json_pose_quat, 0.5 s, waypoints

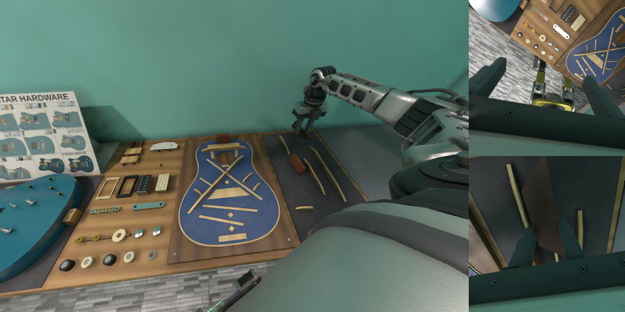R 416 -553 95, -1 0 -100, -35 -94 0, 34. L 458 159 497, 0 0 -100, 0 -100 0, 110. Base. Head -31 46. Camera 109 -41 492, 59 -35 -72, -51 -86 0
{"right": {"position": [0.416, -0.553, 0.095], "rotation": [0.001, 0.984, -0.180, -0.003], "gripper": 0.034}, "left": {"position": [0.458, 0.159, 0.497], "rotation": [0.000, -1.000, 0.000, 0.000], "gripper": 0.110}, "base": [0.000, 0.000, 0.000], "head": [-0.539, 0.810]}

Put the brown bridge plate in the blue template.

{"right": {"rotation": [0.000, 0.983, -0.181, -0.001], "gripper": 0.001}, "base": [-0.055, 0.000, 0.000], "head": [-0.537, 0.808]}
